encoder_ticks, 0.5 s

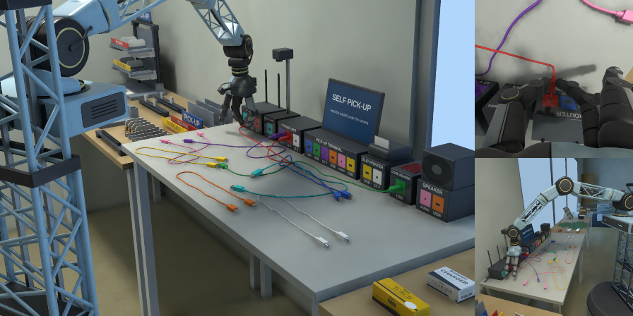R joints -1 70 5 62 -9 46 -62, 933 47 59, 6 -2 -100, 34 94 0, 7, tips 0 -18 175, 30 103 173, 0 13 177, -30 97 176. Torso joints 634. Base. Camera -932 -1194 705, 78 53 -33, 55 -83 -4
2039,2842,2109,2748,1949,2568,1347,7,0,-18,175,30,103,173,0,13,177,-30,97,176,634,0,0,2048

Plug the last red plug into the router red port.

2042,2859,2109,2713,1946,2577,1341,0,0,-1,168,30,108,169,0,-10,166,-30,97,176,634,0,0,2048
